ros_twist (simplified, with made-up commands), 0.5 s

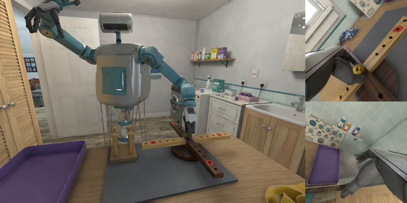R 469 -57 570, 0 0 -100, 100 0 0, 96, tips 15 -12 123, 21 106 124, 4 106 125. L 274 541 102, 1 1 -100, -93 -37 -1, 17, tips 16 -24 124, 15 -69 125, 7 -44 71. Base. Camera 913 590 431, -91 -34 -25, -35 94 0

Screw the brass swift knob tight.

right_twist: {linear: {x: 0.000, y: 0.000, z: 0.000}, angular: {x: 0.00, y: 0.00, z: 0.00}}
right_gripper: {position: 0.096}
right_thumb: {thumb_x: 0.000, thumb_y: 0.000, thumb_z: 0.000}
right_index: {index_x: 0.000, index_y: 0.000, index_z: 0.000}
right_middle: {middle_x: 0.000, middle_y: 0.000, middle_z: 0.000}
left_twist: {linear: {x: -0.002, y: 0.000, z: 0.001}, angular: {x: 0.00, y: 0.01, z: -0.60}}
left_gripper: {position: 0.002}
left_thumb: {thumb_x: 0.000, thumb_y: 0.004, thumb_z: 0.001}
left_index: {index_x: -0.001, index_y: -0.002, index_z: 0.000}
left_middle: {middle_x: 0.000, middle_y: 0.000, middle_z: -0.007}
cmd_vel: {linear: {x: 0.000, y: 0.000}, angular: {z: 0.000}}
